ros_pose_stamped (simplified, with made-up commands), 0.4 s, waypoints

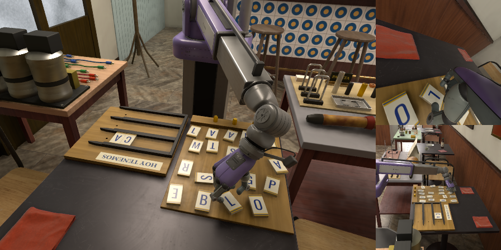R 742 253 29, -4 4 -100, 68 -73 -6, 22, tips 16 20 106, 17 77 106, 6 36 87, -9 31 78, -18 32 70. Base. Camera 1177 249 545, -80 -21 -57, -28 96 3
pose: {position: {x: 0.7421, y: 0.2532, z: 0.0288}, orientation: {x: -0.929, y: -0.369, z: 0.012, w: 0.028}}
gripper: {position: 0.0219}
thumb: {thumb_x: 0.0160, thumb_y: 0.0195, thumb_z: 0.1060}
index: {index_x: 0.0170, index_y: 0.0768, index_z: 0.1056}
middle: {middle_x: 0.0061, middle_y: 0.0361, middle_z: 0.0866}
ring: {ring_x: -0.0091, ring_y: 0.0312, ring_z: 0.0783}
little: {little_x: -0.0182, little_y: 0.0322, little_z: 0.0698}
base: {forward: 0.0000, left: 0.0000, turn_left: 0.000}

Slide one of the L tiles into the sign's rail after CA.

pose: {position: {x: 0.7423, y: 0.2512, z: 0.0086}, orientation: {x: -0.929, y: -0.368, z: 0.012, w: 0.029}}
gripper: {position: 0.0218}
thumb: {thumb_x: 0.0159, thumb_y: 0.0196, thumb_z: 0.1060}
middle: {middle_x: 0.0058, middle_y: 0.0362, middle_z: 0.0862}
ring: {ring_x: -0.0092, ring_y: 0.0309, ring_z: 0.0775}
little: {little_x: -0.0177, little_y: 0.0327, little_z: 0.0703}
base: {forward: -0.0001, left: -0.0001, turn_left: 0.000}
